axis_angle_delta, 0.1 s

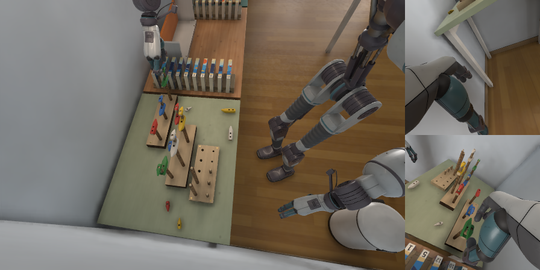R 652 -305 995, -5 -5 -100, 42 90 -7, 28, tips 24 24 133, 25 92 135, 9 53 89. L 249 382 652, 0 0 -100, -100 0 0, 119, tips 21 14 152, 30 -130 154, 6 -130 154. Base. Camera 618 406 1627, -6 -46 -89, -96 27 -8

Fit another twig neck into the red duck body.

right position: 0.0 0.0 1.1; rotation: -0.26 0.70 0.66 0.1; gripper: 2.8; thumb: 0.0 0.0 0.0; index: 0.0 0.0 0.0; middle: 0.0 0.1 0.4
left position: 0.0 0.0 0.0; thumb: 0.0 0.0 0.0; index: 0.0 0.0 0.0; middle: 0.0 0.0 0.0
base: 0.0 0.0 0.0
